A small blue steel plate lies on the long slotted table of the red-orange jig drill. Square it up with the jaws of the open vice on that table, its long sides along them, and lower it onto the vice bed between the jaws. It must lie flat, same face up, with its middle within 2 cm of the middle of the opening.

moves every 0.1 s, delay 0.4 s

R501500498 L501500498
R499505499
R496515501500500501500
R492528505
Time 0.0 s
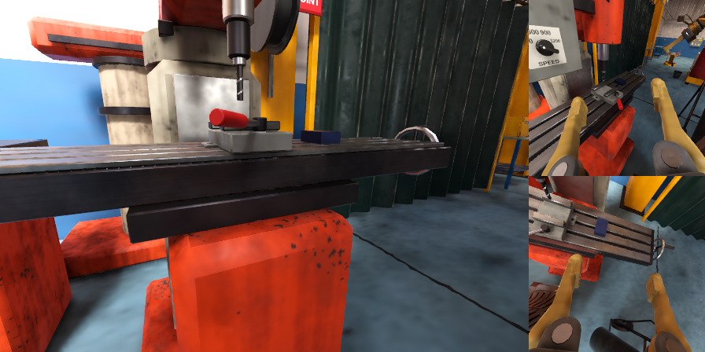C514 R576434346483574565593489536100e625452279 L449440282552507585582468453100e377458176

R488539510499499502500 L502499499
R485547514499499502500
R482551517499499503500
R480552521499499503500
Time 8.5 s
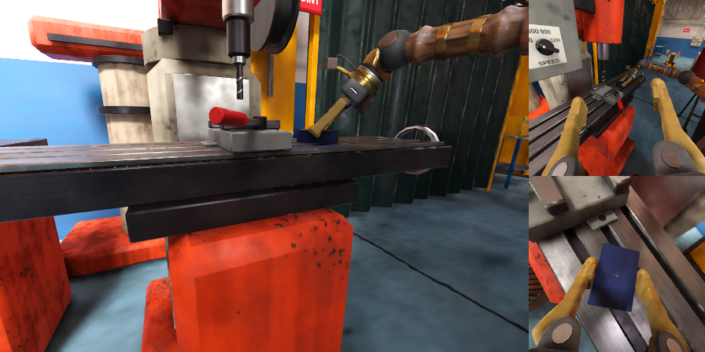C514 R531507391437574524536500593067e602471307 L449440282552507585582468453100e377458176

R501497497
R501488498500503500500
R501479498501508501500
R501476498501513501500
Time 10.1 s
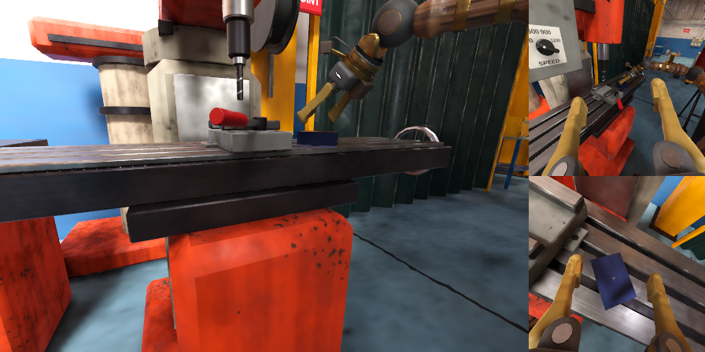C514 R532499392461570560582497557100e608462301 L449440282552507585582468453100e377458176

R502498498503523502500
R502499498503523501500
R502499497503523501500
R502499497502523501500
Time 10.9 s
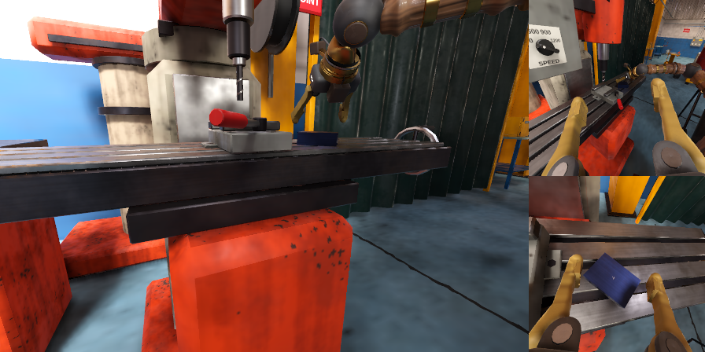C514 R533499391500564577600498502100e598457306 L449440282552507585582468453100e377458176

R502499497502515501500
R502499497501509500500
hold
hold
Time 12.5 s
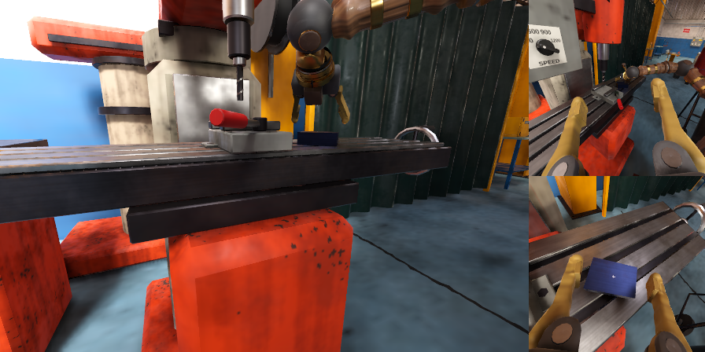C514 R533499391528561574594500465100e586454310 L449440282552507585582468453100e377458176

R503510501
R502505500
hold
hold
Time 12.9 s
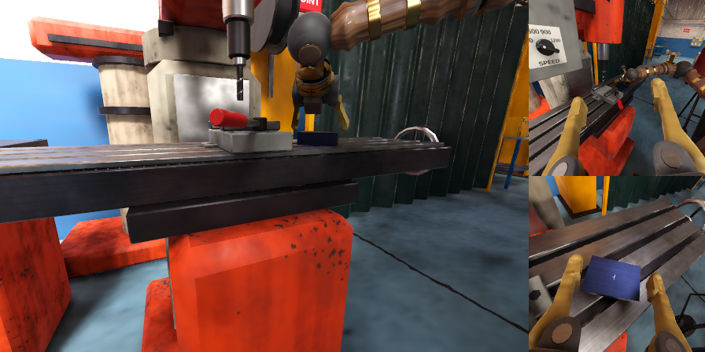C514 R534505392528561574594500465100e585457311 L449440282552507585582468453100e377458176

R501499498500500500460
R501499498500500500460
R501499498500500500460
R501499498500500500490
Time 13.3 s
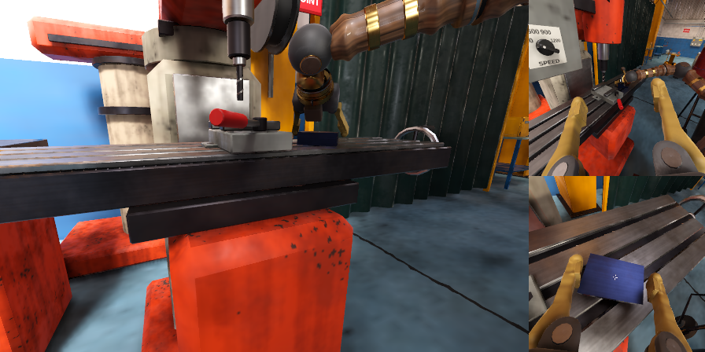C514 R534507393528561574594500465100e585458312 L449440282552507585582468453100e377458176

R501498498500500500490
R500493498500499500490
R499485497500497500500
R495473495500492500500
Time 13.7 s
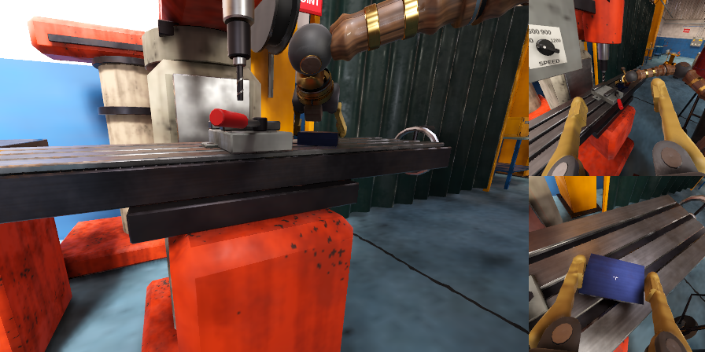C514 R534507393528561574594500465091e585458311 L449440282552507585582468453100e377458176

R491464493500487500490
R486463490501482500490
R483468487501479500490
R483478487501478500500
R482484487501477501500
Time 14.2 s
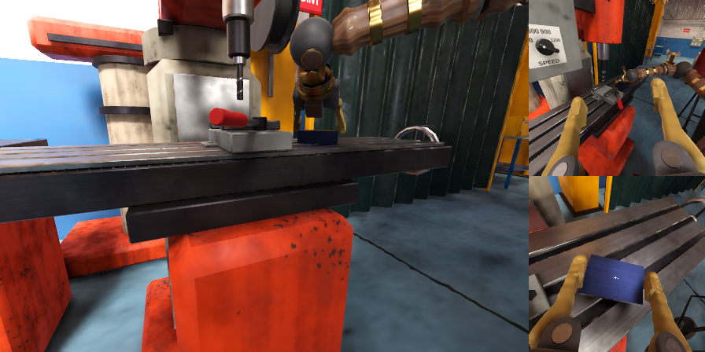C514 R533503392523562575596500470089e588455309 L449440282552507585582468453100e377458175

R483489487500477501500
R483490486500477500500
R483490486501478500500
R483490486501478500500
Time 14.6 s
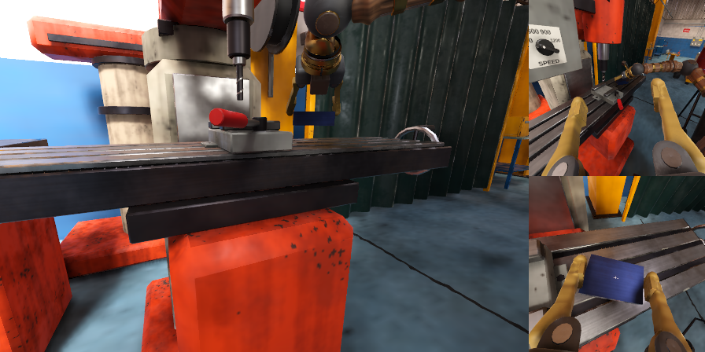C514 R527494389503562579600500496089e595454306 L449440282552507585582468453100e377458176

R486491488501481500500
R489492490500485500500
R494494493500491500500
hold
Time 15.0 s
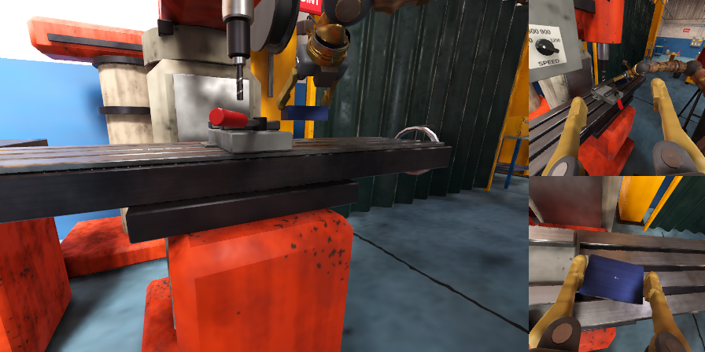C514 R521492386481562576597500524089e600455304 L449440282552507585582468453100e377458176

hold
hold
hold
hold
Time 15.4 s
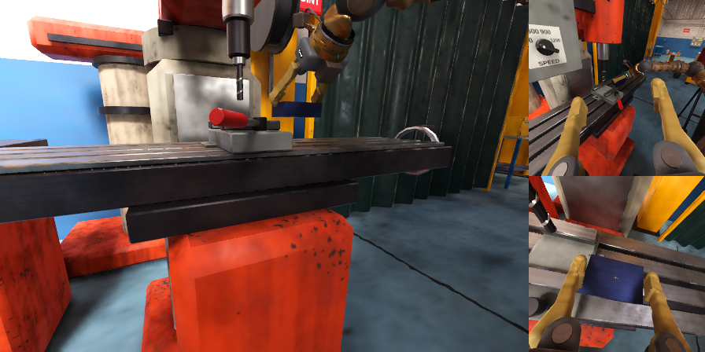C514 R517490384468562572591500541089e602456303 L449440282552507585582468453100e377458176

R501496495
hold
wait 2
R492496494
R482496492
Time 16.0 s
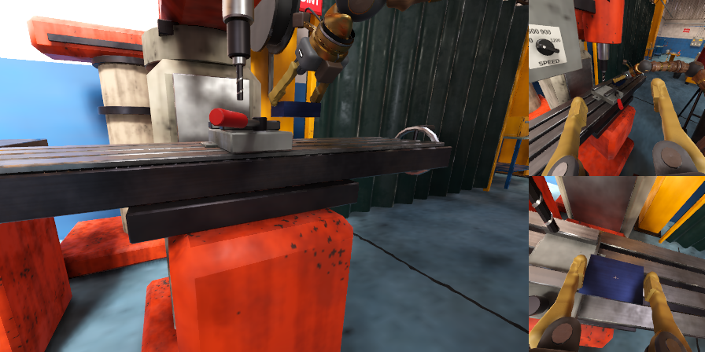C514 R517491383468562572591500541089e602456303 L449440282552507585582468453100e377458176

R470495489
R464495489
R462495490e456497518
R464496493
R468496497
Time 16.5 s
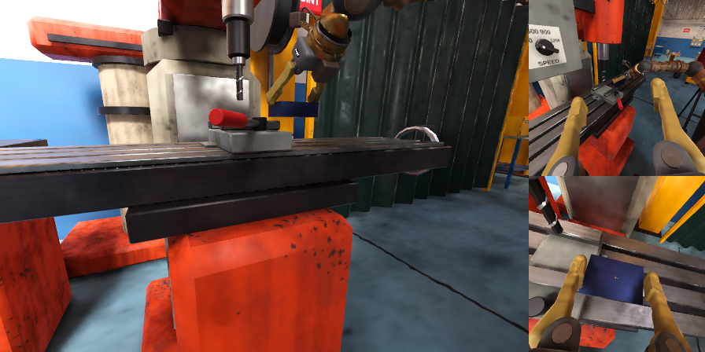C514 R513491382468562572591500541089e598454305 L449440282552507585582468453100e377458176

R472497500
R475496502
R478497502
R484501500
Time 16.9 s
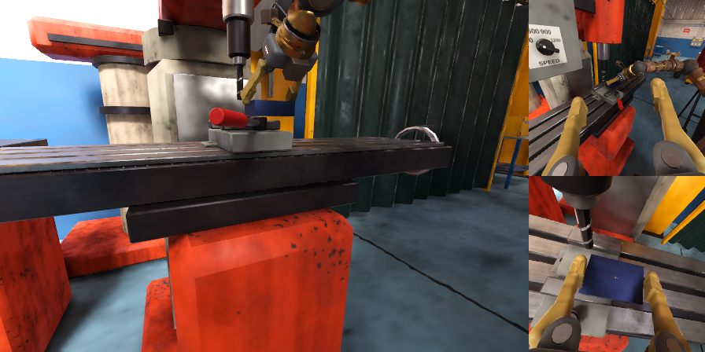C514 R499490381468562572591500541089e587452309 L449440282552507585582468453100e377458176

R491506498
R497511497
R500512497
R501510496
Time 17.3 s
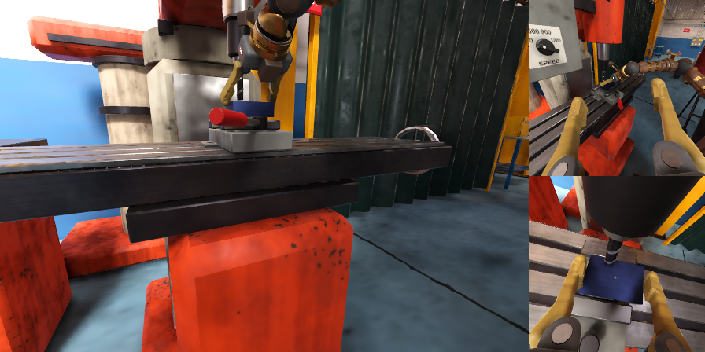C514 R490491382468562572591500541089e578451311 L449440282552507585582468453100e377458176

R501506496
R502502496
hold
R502498496500501500500
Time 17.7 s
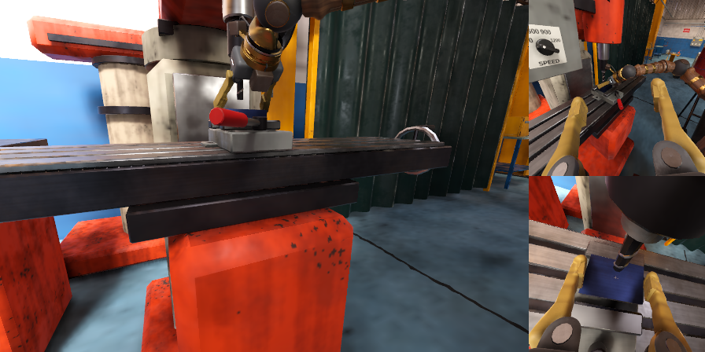C514 R488496383468562572591500541089e577453312 L449440282552507585582468453100e377458176

hold
hold
R501501497500500500511
hold
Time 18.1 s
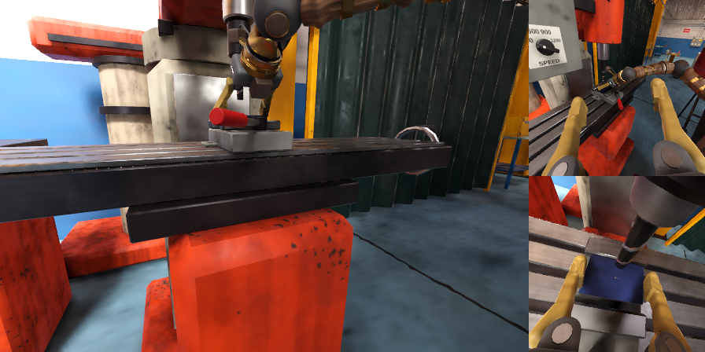C514 R488497383468562572591500541089e577454312 L449440282552507585582468453100e377458176

hold
hold
R502500498
R504494493
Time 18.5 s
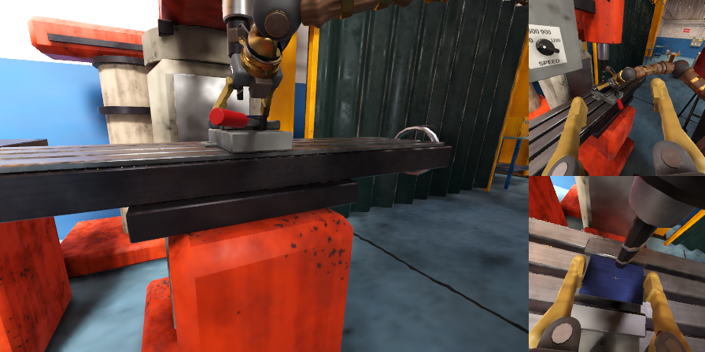C514 R487497383468561572591500540100e577454312 L449440282552507585582468453100e377458176

R506487487
R509480479
R512474472
R515469466
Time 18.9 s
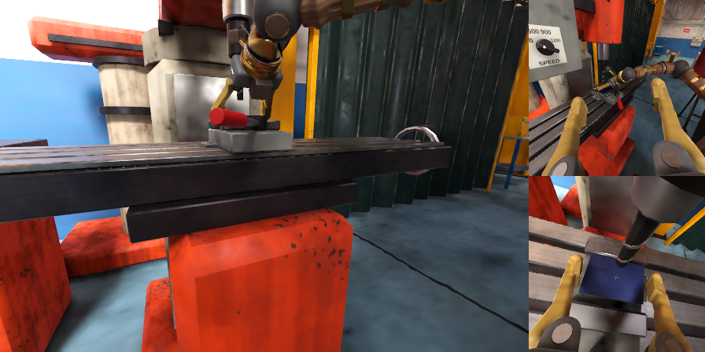C514 R488497382468561572591500540100e578454312 L449440282552507585582468453100e377458176

R516467463
R516469465
R514472469
R511478475
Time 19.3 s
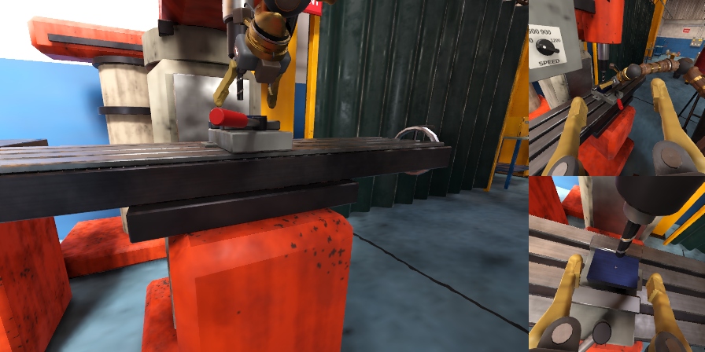C514 R491490375468561572591500541100e581451310 L449440282552507585582468453100e377458176

R508483481
R505490488
hold
hold
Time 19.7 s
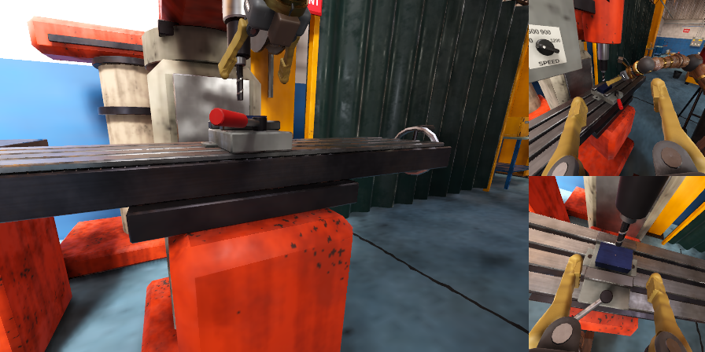C514 R497479363468561572591500540100e590445304 L449440282552507585582468453100e377458176

hold
hold
hold
hold
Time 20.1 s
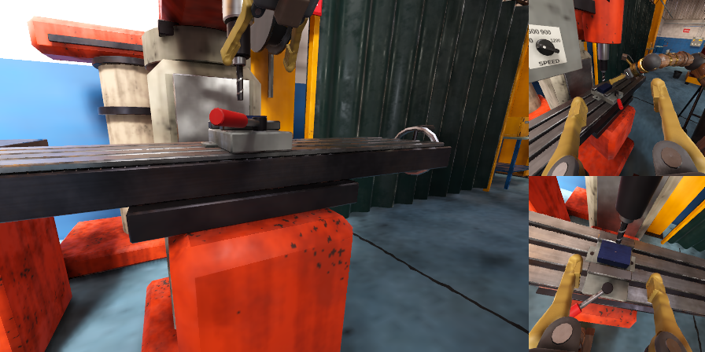C514 R498476360468561572591500540100e591444303 L449440282552507585582468453100e377458176

R500500499
hold
hold
hold
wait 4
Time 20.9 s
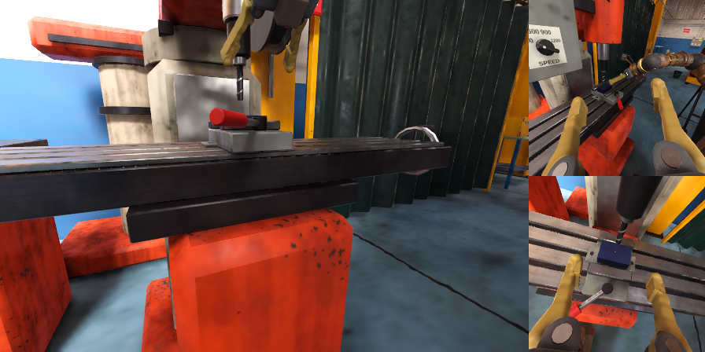C514 R498477361468562572592500540100e591444303 L449440282552507585582468453100e377458176

hold
hold
hold
hold
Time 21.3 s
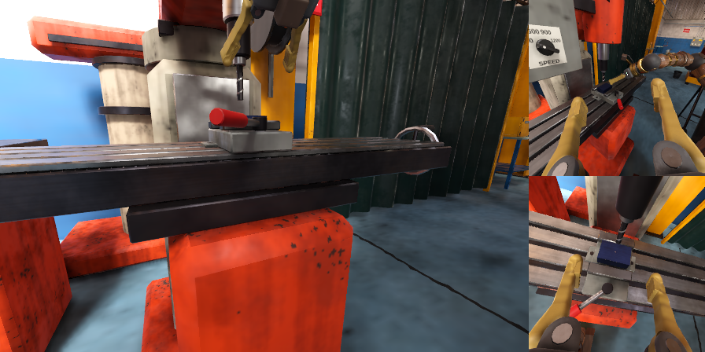C514 R498477361468562572591500540100e591444303 L449440282552507585582468453100e377458176

hold
hold
hold
hold
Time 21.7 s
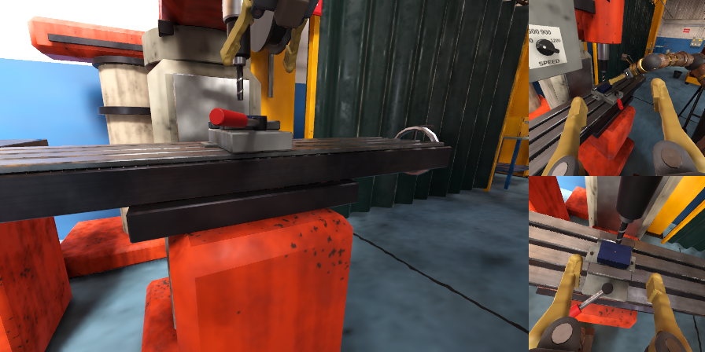C514 R498477361468562572591500540100e591444303 L449440282552507585582468453100e377458176

done
